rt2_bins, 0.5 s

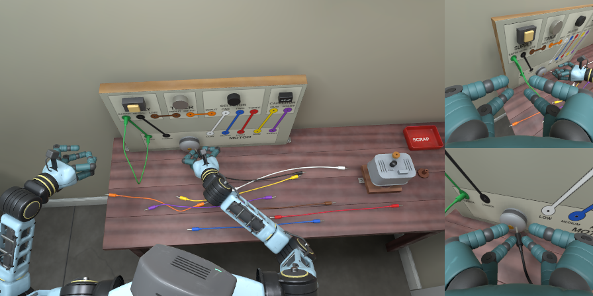R 567 -12 925, 85 28 -45, 31 -95 0, 25, tips 19 -21 109, 19 21 110, -19 12 132, -19 -11 133. L 470 290 1139, 79 -45 -42, -49 -87 0, 25, tips 19 20 109, 19 -21 109, -19 -17 131, -19 17 131. Base. Camera 25 -70 1996, 46 -2 -89, -5 -100 0

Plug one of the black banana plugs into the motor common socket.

0 139 183 136 127 129 71 198 128 128 128 128 128 128 128 128 128 128 128 128 128 129 128 128 128 128 197 128 128 128 128 128 128 128 128 128 128 128 128 128 128 128
